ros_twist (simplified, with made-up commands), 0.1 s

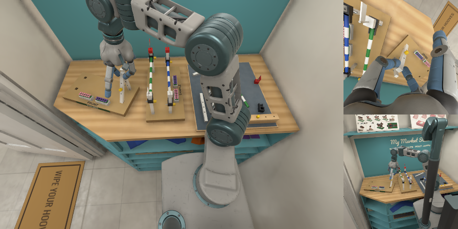R 458 335 230, 6 14 -99, 36 92 15, 10, tips 0 -13 157, 107 0 151, 0 15 157, -106 0 152. Base. Camera 7 160 673, 50 -3 -87, -5 -100 0

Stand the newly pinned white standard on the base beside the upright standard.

twist: {linear: {x: 0.075, y: 0.011, z: -0.084}, angular: {x: 0.24, y: -0.08, z: -0.01}}
gripper: {position: 0.000}
thumb: {thumb_x: 0.000, thumb_y: 0.000, thumb_z: 0.000}
index: {index_x: 0.000, index_y: 0.000, index_z: 0.000}
middle: {middle_x: 0.000, middle_y: 0.000, middle_z: 0.000}
ring: {ring_x: 0.000, ring_y: 0.000, ring_z: 0.000}
cmd_vel: {linear: {x: 0.000, y: 0.000}, angular: {z: 0.00}}
